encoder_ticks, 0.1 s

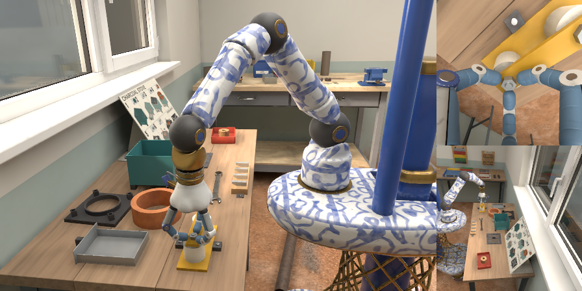R joints -23 33 27 101 -19 51 -142, 399 323 62, 0 0 -100, -94 -35 0, 24, tips 0 -20 133, 17 10 132, -17 10 133. Torso joints 514. Base. Camera 251 930 523, 13 -92 -36, -99 -13 -2
1787,2419,2358,3197,1836,2628,428,24,0,-20,133,17,10,132,-17,10,133,514,0,0,2048

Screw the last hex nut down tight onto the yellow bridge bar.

1788,2419,2360,3196,1835,2629,420,18,0,-16,133,14,8,132,-13,7,133,514,0,0,2048
